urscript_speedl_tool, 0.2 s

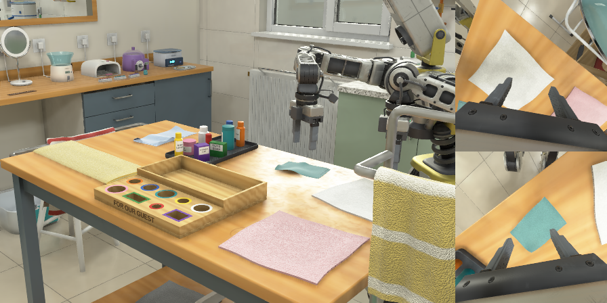R 237 470 1549, 0 100 0, 46 0 -89, 75. L 409 422 1226, 0 100 0, -36 0 -93, 75. Base. Camera 553, 0 31 95, 100 -1 0

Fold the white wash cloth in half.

speedl(in_tool([0.000, 0.000, 0.000, 0.00, 0.00, 0.00]), a=5) # right
rq_move(81) # right
speedl(in_tool([-0.082, -0.073, 0.019, -0.01, -0.03, -0.66]), a=5) # left
rq_move(81) # left
set_base([0.000, 0.000, 0.00])
